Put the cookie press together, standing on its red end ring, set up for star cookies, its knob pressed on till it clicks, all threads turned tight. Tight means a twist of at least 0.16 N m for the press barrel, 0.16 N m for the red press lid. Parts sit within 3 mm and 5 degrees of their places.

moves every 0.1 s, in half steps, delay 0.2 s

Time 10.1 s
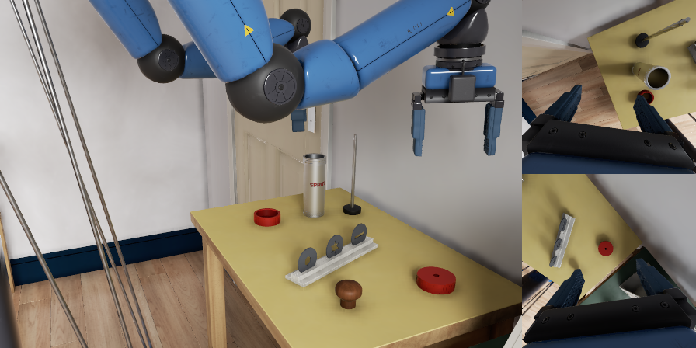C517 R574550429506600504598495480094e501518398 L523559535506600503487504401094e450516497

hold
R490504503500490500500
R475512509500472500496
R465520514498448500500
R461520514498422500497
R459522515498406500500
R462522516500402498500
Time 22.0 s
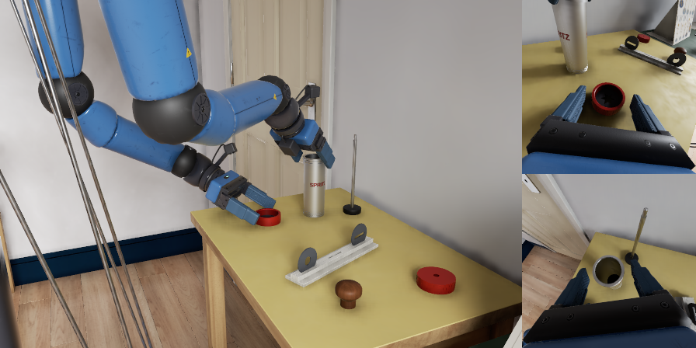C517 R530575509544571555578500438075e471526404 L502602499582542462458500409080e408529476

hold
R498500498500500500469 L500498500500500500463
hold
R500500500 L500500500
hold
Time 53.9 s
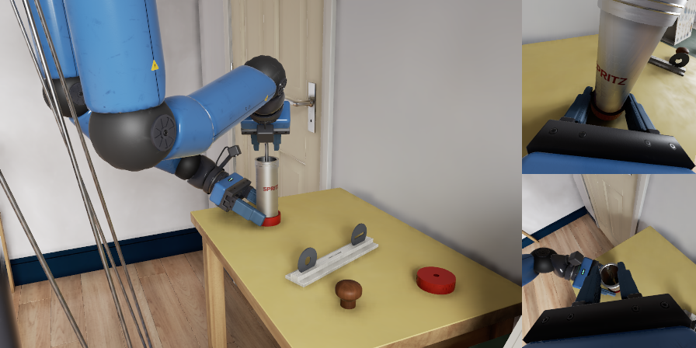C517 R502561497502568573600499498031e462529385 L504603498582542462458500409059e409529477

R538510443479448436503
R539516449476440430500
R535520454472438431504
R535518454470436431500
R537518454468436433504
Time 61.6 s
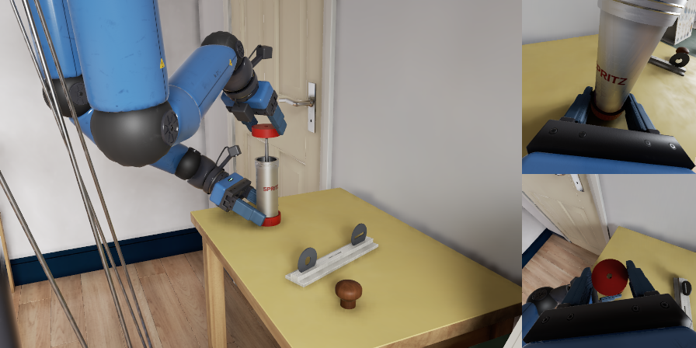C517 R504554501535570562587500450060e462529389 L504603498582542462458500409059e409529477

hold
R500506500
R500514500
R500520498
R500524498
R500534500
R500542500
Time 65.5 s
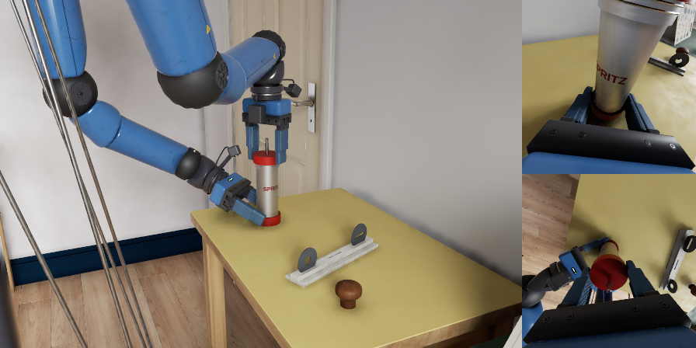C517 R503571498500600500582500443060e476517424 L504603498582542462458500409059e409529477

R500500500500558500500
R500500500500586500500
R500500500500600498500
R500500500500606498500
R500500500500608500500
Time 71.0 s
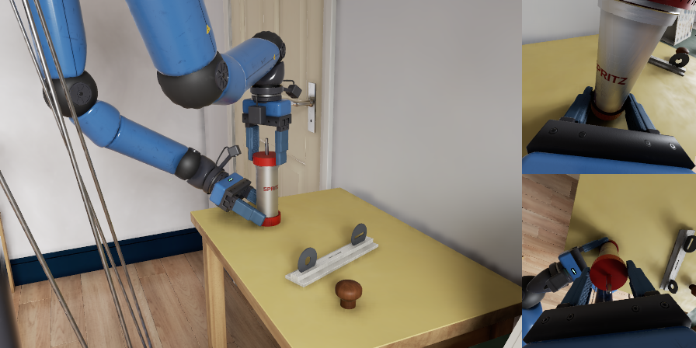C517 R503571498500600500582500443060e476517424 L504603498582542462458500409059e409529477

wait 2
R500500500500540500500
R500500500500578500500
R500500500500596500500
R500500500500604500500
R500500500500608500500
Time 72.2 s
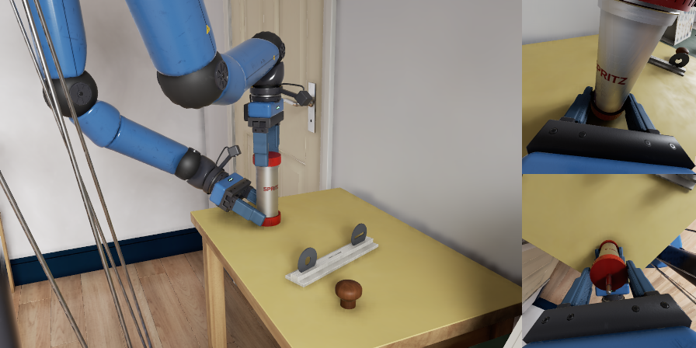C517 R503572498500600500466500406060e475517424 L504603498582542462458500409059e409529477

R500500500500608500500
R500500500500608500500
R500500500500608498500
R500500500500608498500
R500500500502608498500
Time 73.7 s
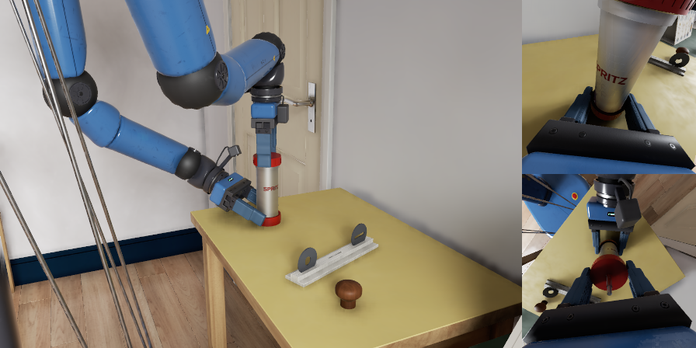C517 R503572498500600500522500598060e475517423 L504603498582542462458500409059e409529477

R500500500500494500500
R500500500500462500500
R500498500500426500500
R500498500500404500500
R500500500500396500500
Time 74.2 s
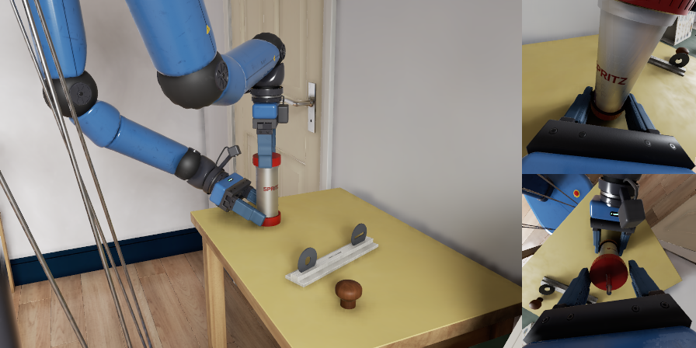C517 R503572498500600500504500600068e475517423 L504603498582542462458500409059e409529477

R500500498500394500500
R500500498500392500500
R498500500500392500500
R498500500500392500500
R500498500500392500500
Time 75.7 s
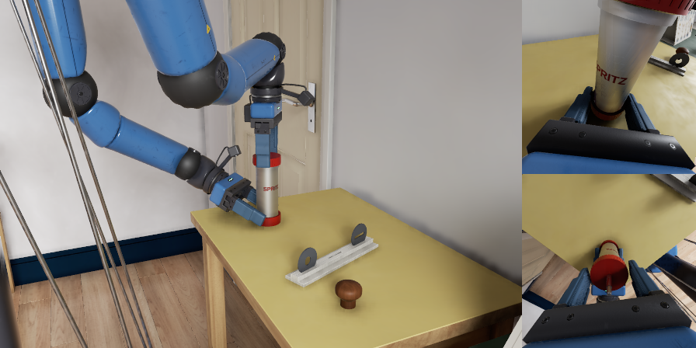C517 R503572498500600500488499401068e476517424 L504603498582542462458500409059e409529477

R500500500502394500500
R500498500500406500500
R500498500500424500500
R498500500500456500500
R498500498500484500500
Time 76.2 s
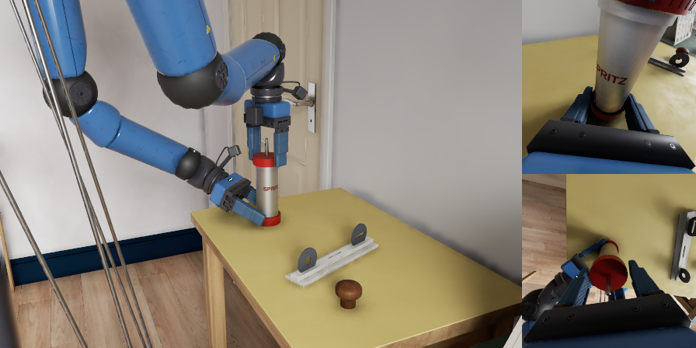C517 R503572498500600500574500433068e475517423 L504603498582542462458500409059e409529477

R500500498
R500500500500500500485
R500500500
hold
hold
hold
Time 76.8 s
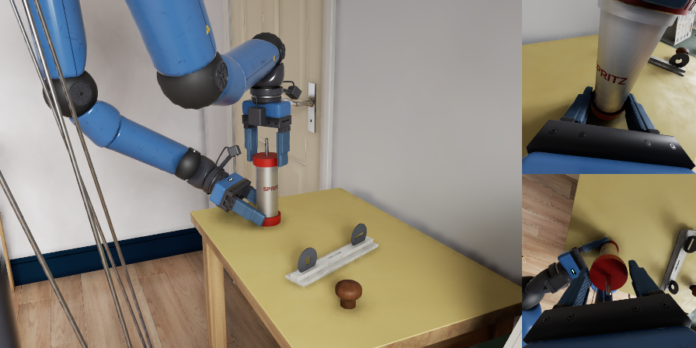C517 R503572498500600500582500443068e475517423 L504603498582542462458500409059e409529477

hold
R500500500500506500492
R500500500500536500500
R500500500500570500500
R500500500500588500500
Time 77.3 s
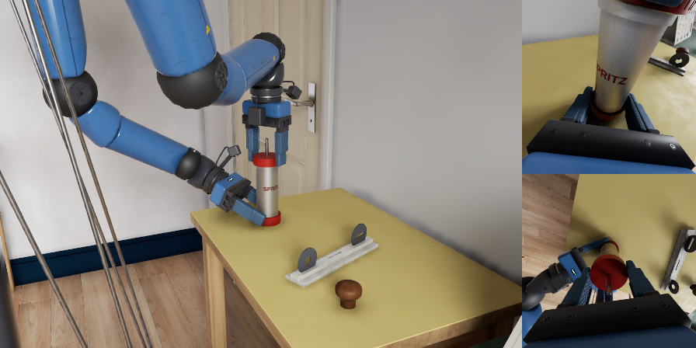C517 R503572498500600500581500442060e475517423 L504603498582542462458500409058e409529477

R500500500500596500500
R500500500500600500500
R500500500500600500500
R500500500500600500500
R500500500500600500500
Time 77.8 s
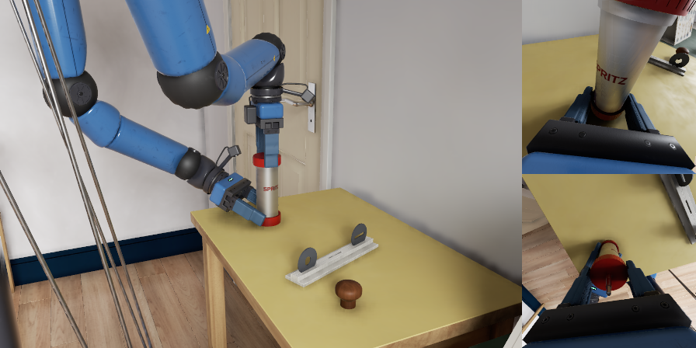C517 R503572498500600500513500401060e475517423 L504603498582542462458500409058e409529477

R500500500500602500500
R500500500500602500500
R500500500500600500500
R500500500500600498500
R500500500500600498500
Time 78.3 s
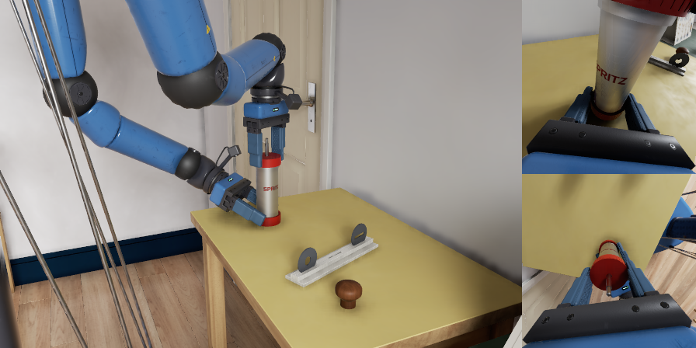C517 R503572498500600500426499433060e476517423 L504603498582542462458500409058e409529477

R500500500500600500500
R502500500500600500500
R502500500500600498500
R500500500500602498500
R500500500500602498500
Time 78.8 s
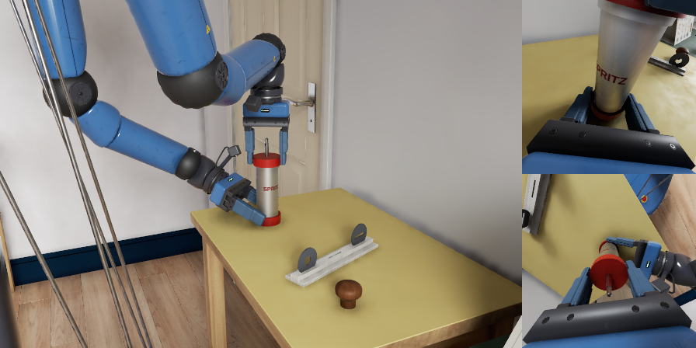C517 R502572498499600500402499522060e476517424 L504603498582542462458500409058e409529477

R500500500500600498500
R502500500500598500500
R502500500500588500500
R500500500500572498500
R500500500500542498500
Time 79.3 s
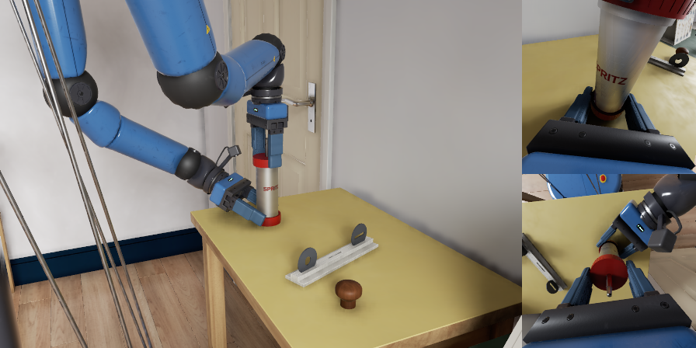C517 R502572498499600500461500592060e476517423 L504603498582542462458500409058e409529477

R500500498500516500500
hold
R500500500500502500504
hold
R498500500500500500510
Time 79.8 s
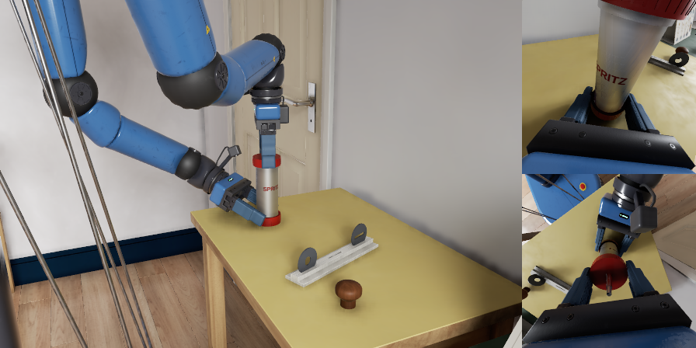C517 R503573498500600500494500600060e475517423 L504603498582542462457500410058e409529477

hold
hold
R500498500
hold
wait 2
R500500500500500500483
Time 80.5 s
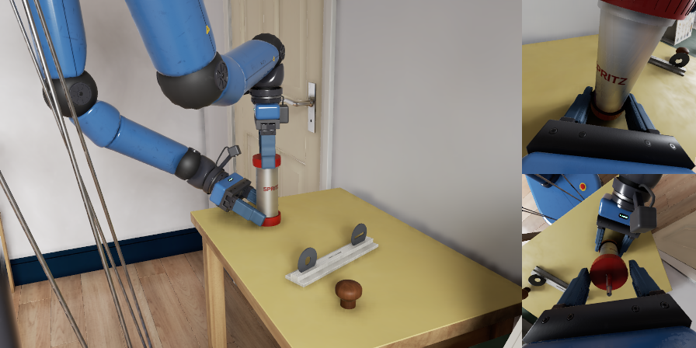C517 R503572498500600500494500600069e475517423 L504603498582542462458500409058e409529477

hold
hold
hold
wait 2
R500500500500516500500
R500500500500544500493
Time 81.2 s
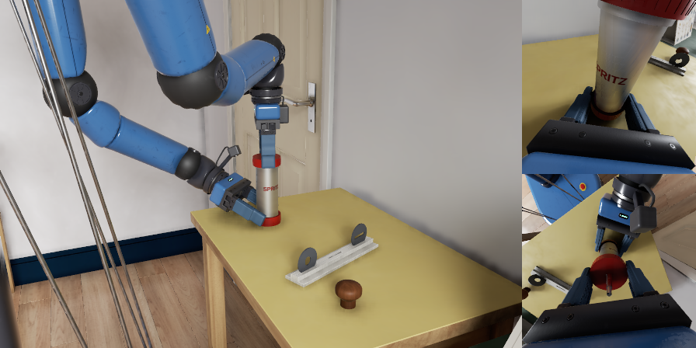C517 R503573498500600500495500600059e475517423 L504603498582542462458500409058e409529477

R500500500500548500500
R500500500500528500500
hold
hold
R500498500500502500510
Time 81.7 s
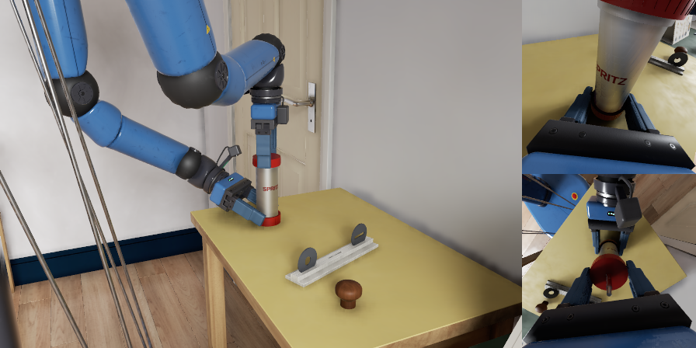C517 R503573498500600500519500598061e475517424 L504603498582542461456500410059e410529477

hold
hold
hold
R500500498
hold
hold
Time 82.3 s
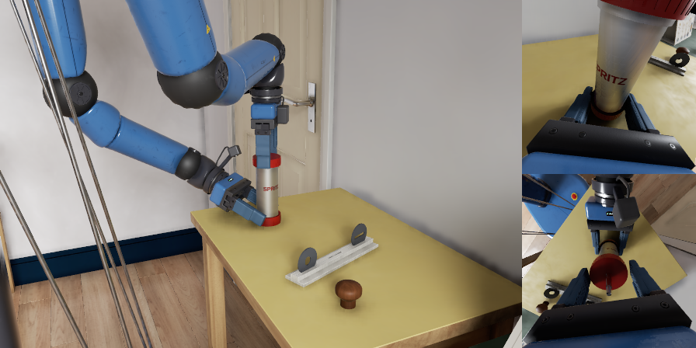C517 R503572498500600500520500598070e475517424 L504603498582542462458500409059e409529477

hold
R498478500
R500454500504498500500
R504440498515490492500
R505434487526478483500
R508432467523460475500
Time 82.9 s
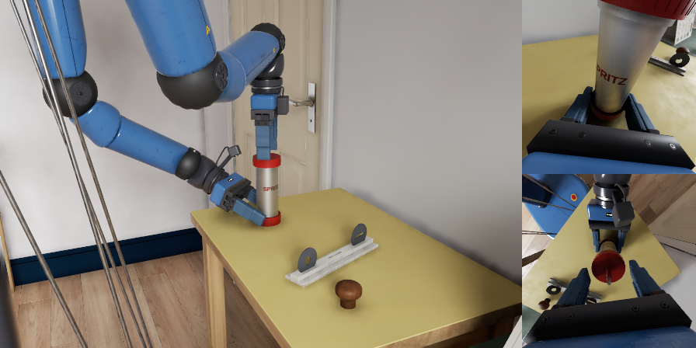C517 R503566499501600503519497598070e475517423 L504603498582542462458500409059e409529477

R512438446515442468500
R514454430500432466500
R515470418488428465497
R516486412478428464500
R518500407472428465500
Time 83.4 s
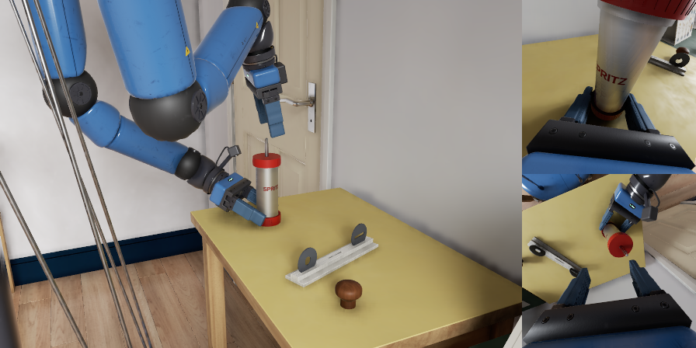C517 R505551488518596521475484595070e469525406 L504603498582542462458500409059e409529477

R518512407468428467500
R518522409466430469500
R518530411463432472500
R519536415457434475500
R519542419451434479500
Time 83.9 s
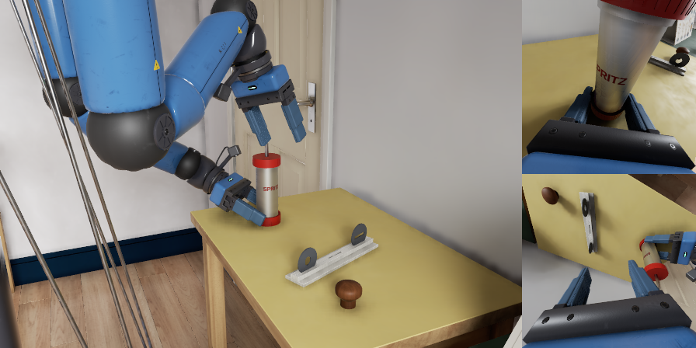C517 R510552463535592515420521556067e462529386 L504603498582542462458500409059e409529477

R518546422450436481500
R516550426446438486500
R516554430443440490500
R519556434441442494500
R521558435439442497497
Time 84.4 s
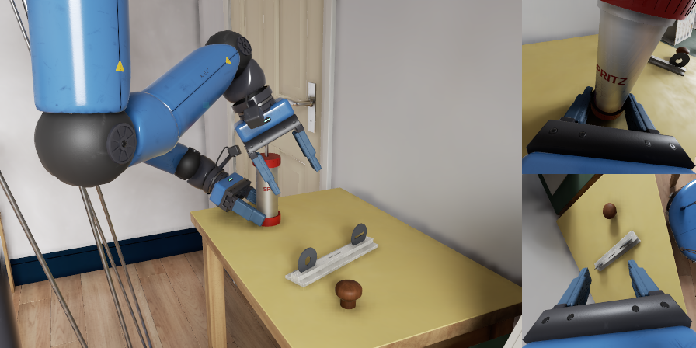C517 R515565439548588497414546477067e455528369 L504603498582542462458500409059e409529477

R523560439439440499500
R526564441442442502500
R529566449450448501500
R533568454460456500500
R531556468474472501500
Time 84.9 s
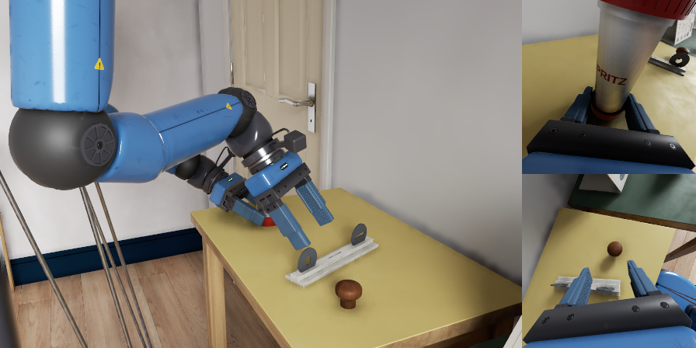C517 R522582421556580478446515417064e451527364 L504603498582542462458500409059e409529477

R524538481488486501500
R513520493
hold
hold
hold
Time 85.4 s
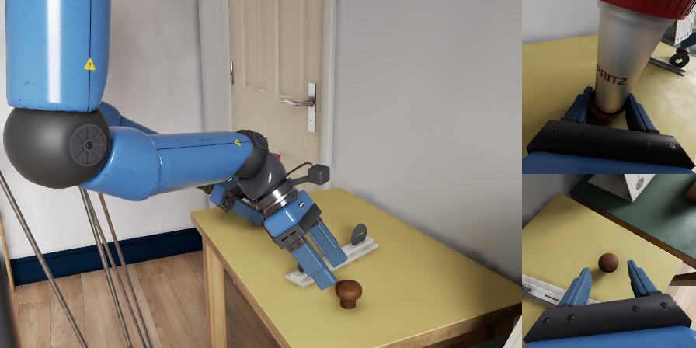C517 R528594415559577476462500407064e449527366 L504603498582542462458500409059e409529477

R512510497500500498500
R521522494
R523528491
R521526492
R519524492
R515520494
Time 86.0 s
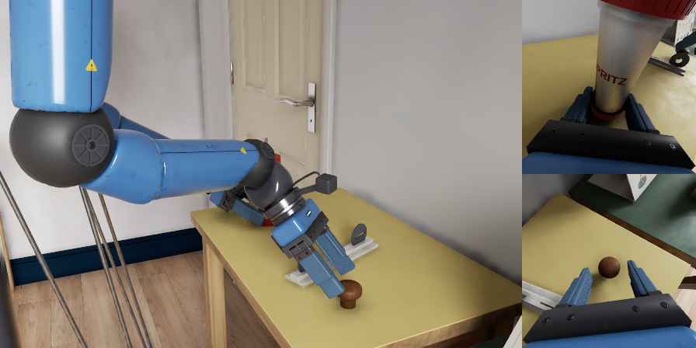C517 R532598414560576476462500407064e450528368 L504603498582542462458500409059e409529477

R510510497
hold
hold
R498500500500500500461
hold
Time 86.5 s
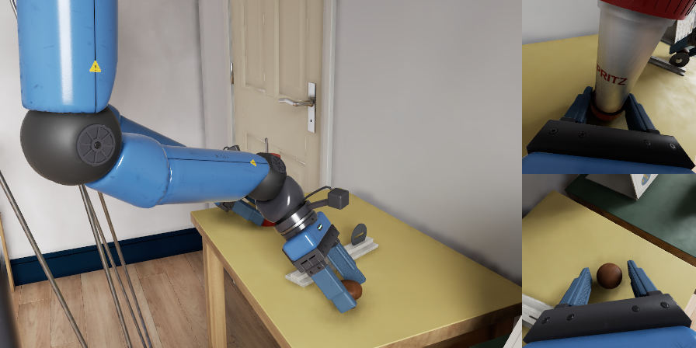C517 R535602412560576476462500407064e451528371 L504603498582542462458500409059e409529477

hold
hold
hold
hold
hold
hold
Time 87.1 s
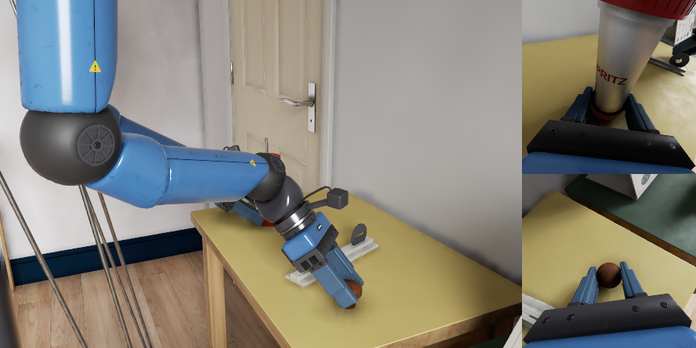C517 R535602412560576476462500407040e451528371 L504603498582542462458500409059e409529477

R499478506500498500500
R494456519500494500500
R485444546500482500500
R478438571500470500500
R473438585500460500500
R470442592500454500500
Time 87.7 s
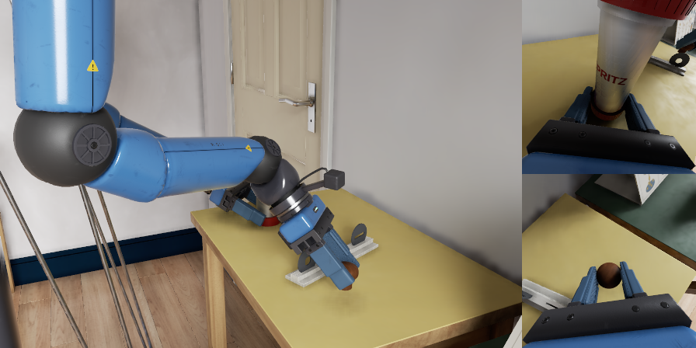C517 R534596416561576478466500406040e450528368 L504603498582542462458500409059e409529477

R470444594500450500500
R468444596500450502500
R468444596500450502500
R466444596500450500500
R467446598502450500500
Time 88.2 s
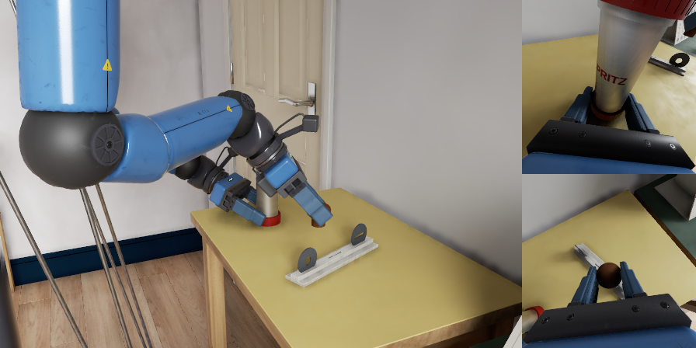C517 R526579440564576504506500400040e453528367 L504603498582542462458500409059e409529477

R464448596502450500500
R464448596500450500500
R462448597500450500500
R462450597500450500500
R462452597500452502500
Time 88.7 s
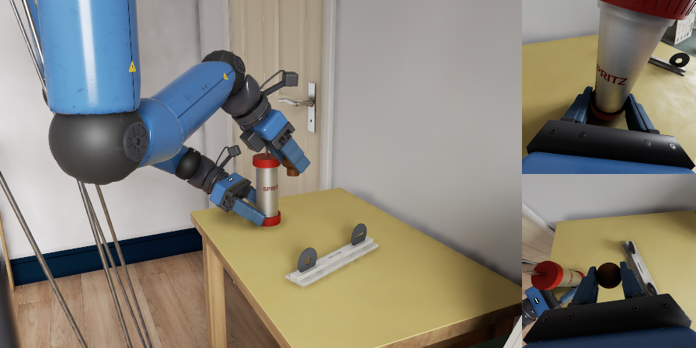C517 R516563469554577535556499417040e458529374 L504603498582542462458500409059e409529477

R462458595500458502500
R463466589502464500500
R473488563502478500500
R486510534500490500500
R495512513
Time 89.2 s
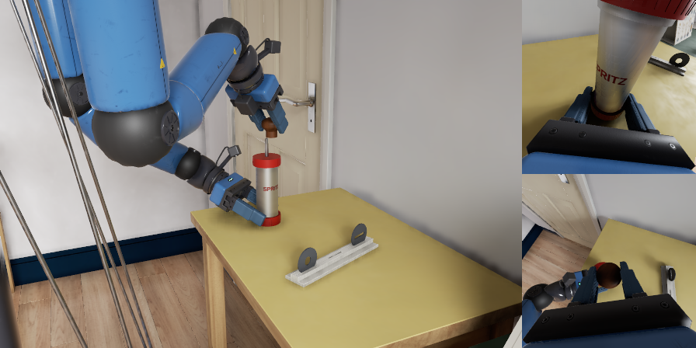C517 R505551496534577554585500447040e463529391 L504603498582542462458500409059e409529477

hold
R500500498
hold
hold
R500504500
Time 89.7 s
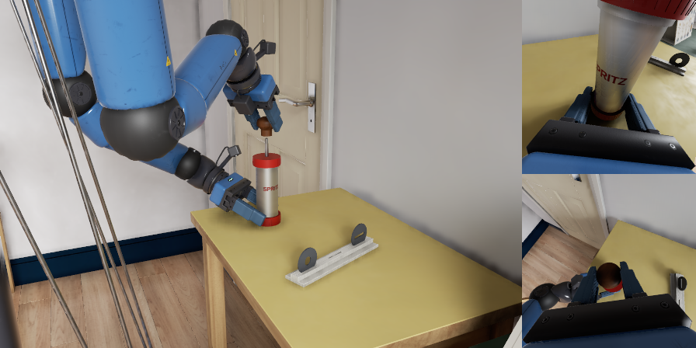C517 R504552500532577556587500451040e464528393 L504603498582542462458500409059e409529477

R500508498
R500510498
R500510500
R500510500
R500508498
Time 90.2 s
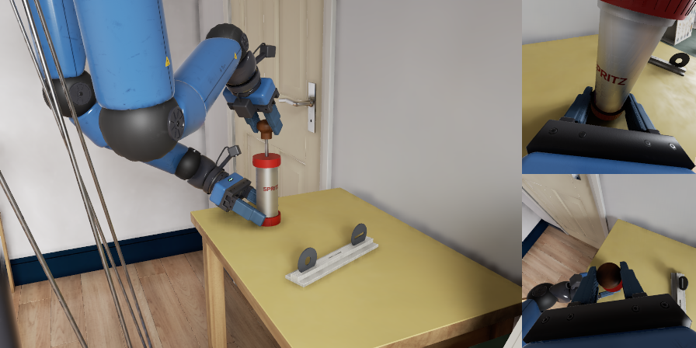C517 R503554500532577556587500451040e464528393 L504603498582542462458500409059e409529477

R500504498
hold
hold
R500506500
R500510500
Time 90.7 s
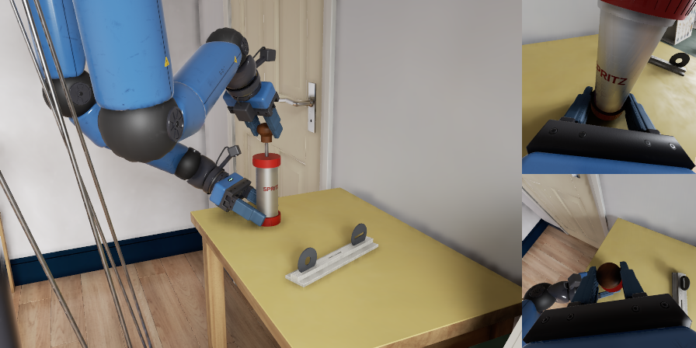C517 R503556500532577556587500451040e463528392 L504603498582542462458500409059e409529477

R500512500
R500516498
R500522498
R500526498
R500526498
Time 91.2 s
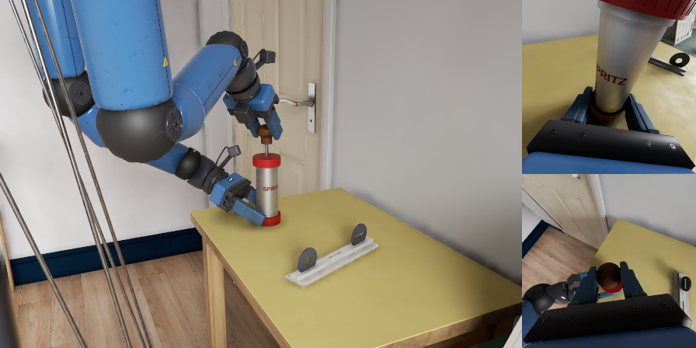C517 R504557500532576557587500451040e463528392 L504603498582542462458500409059e409529477

hold
hold
hold
R500514498
R500504498494500503517
R500502498496500502500
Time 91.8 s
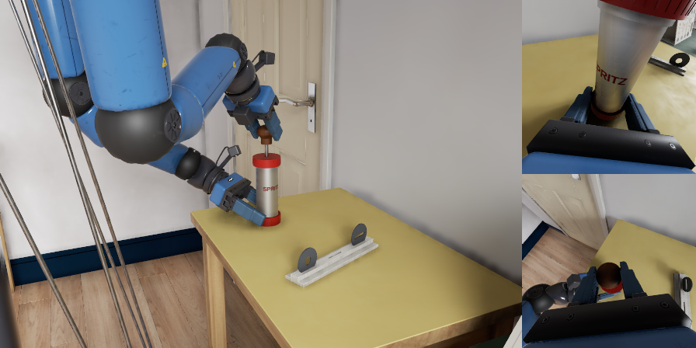C517 R503557500533575557587500451040e463529391 L504603498582542462458500409059e410529477

hold
hold
R500498500
hold
hold
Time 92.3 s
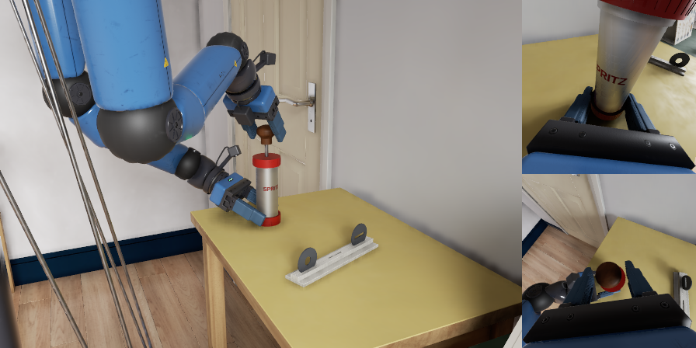C517 R503557500532576556587500451057e463529392 L504603498582542462458500409059e409529477

L500500500498500500521
hold
L500500500500500500500
hold
hold
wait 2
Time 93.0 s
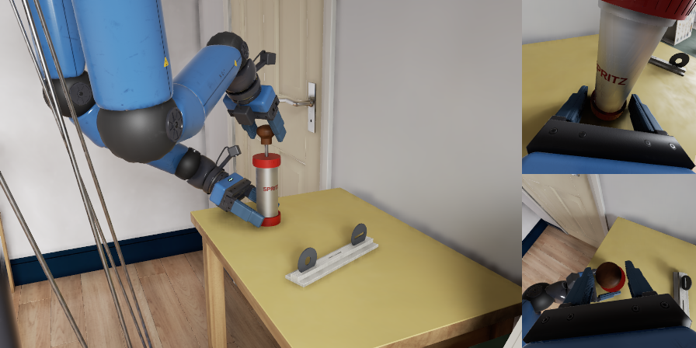C517 R503557500532577556587500451057e463529392 L504603498582542462458500409080e409529477

hold
R493484489 L485490508
R487468477 L466482516
R480452466 L450476520
R475440454 L444472522
R472432451 L452474519
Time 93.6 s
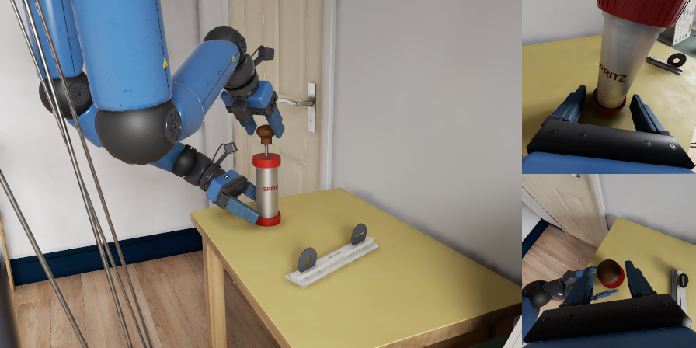C517 R502554498532577556587500451057e463529390 L500601500582542462458500409080e407529475

R473434453 L465482514
R480448464 L483492508
R487466475
R495484489
hold
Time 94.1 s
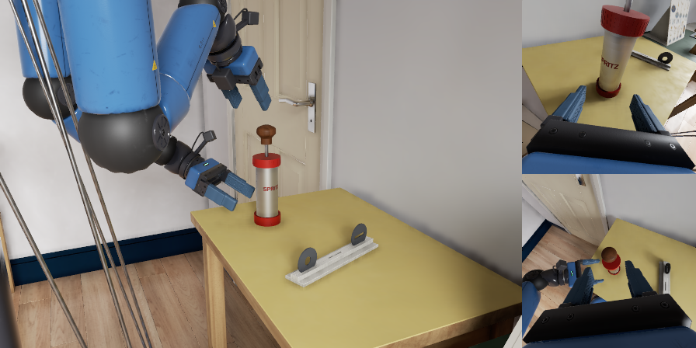C517 R495537486532576556587500451057e461529384 L489595505582542462458500409080e404529470

hold
hold
hold
hold
hold
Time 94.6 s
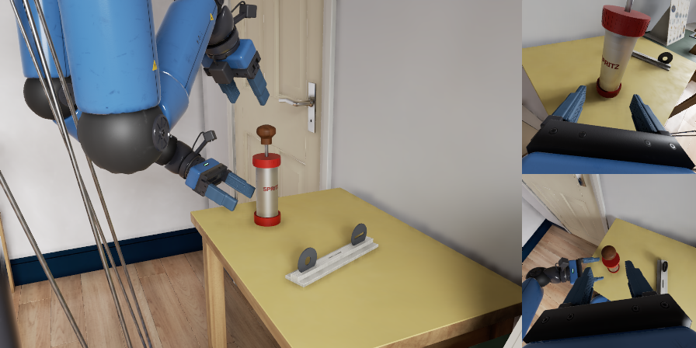C517 R494535484532577556587500451057e461529383 L489595505582542462458500409080e404529470

hold
hold
hold
hold
hold
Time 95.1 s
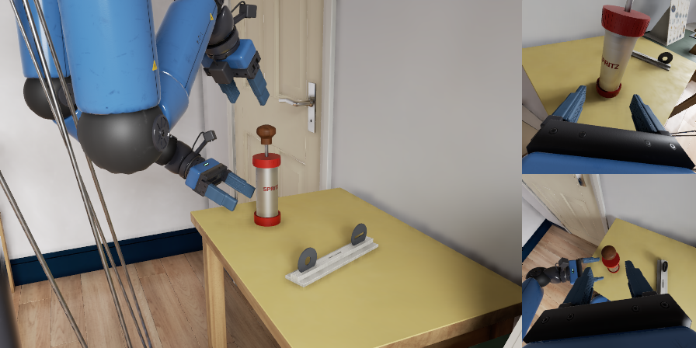C517 R494535484532577556587500451057e461529383 L489595505582542462458500409080e404529470

done
